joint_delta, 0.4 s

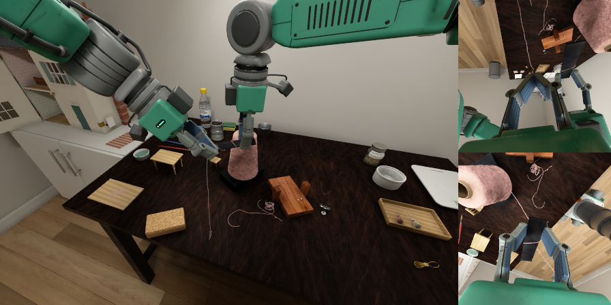R joints 123 5 69 80 -53 -80 -34, 495 13 283, -1 3 -100, -99 -17 0, 27. L joints 164 5 16 122 -129 37 73, 414 76 303, 11 -65 -76, 99 16 0, 0. Torso joints 256. Base. Camera 130 10 515, 80 9 -59, 11 -99 0

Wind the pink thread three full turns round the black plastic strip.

R500500500500500500500491 B500500500
